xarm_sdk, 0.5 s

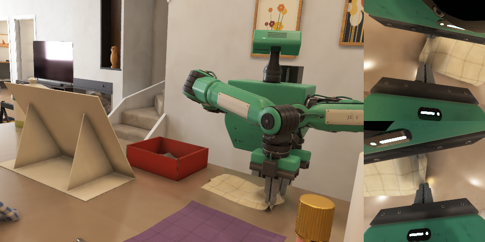R 598 216 948, -4 0 -100, 0 100 0, 2. L 515 217 945, 22 -1 -97, -1 -100 0, 3. Base. Camera 1329 427 1286, -81 -55 -20, -57 82 6
right.set_servo_cartesian([597.5, 216.0, 948.3, 179.9, -2.1, 179.8])
right.set_gripper_position(17)
left.set_servo_cartesian([514.7, 217.1, 945.3, 179.8, -13.0, -0.7])
left.set_gripper_position(20)
base.move(0.0, 0.0, 0.0)

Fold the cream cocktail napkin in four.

right.set_servo_cartesian([597.7, 213.7, 953.4, 179.9, -2.2, 179.3])
right.set_gripper_position(36)
left.set_servo_cartesian([514.9, 214.8, 950.6, 179.9, -12.9, -0.7])
left.set_gripper_position(0)
